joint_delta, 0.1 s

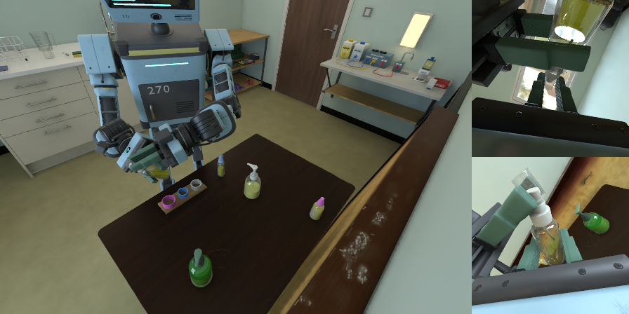R joints 46 6 -13 109 -153 57 39, 625 -104 1103, 85 49 -19, 22 -67 -71, 33. L joints 82 -8 -30 54 81 -61 -42, 633 -148 1160, 17 -95 -26, 97 21 -13, 19. Torso joints 479. Base. Camera 1103 -60 1545, -71 28 -65, 34 94 4

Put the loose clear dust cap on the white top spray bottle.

R500500499502498500499492 L522495488480491486508497 B500500500
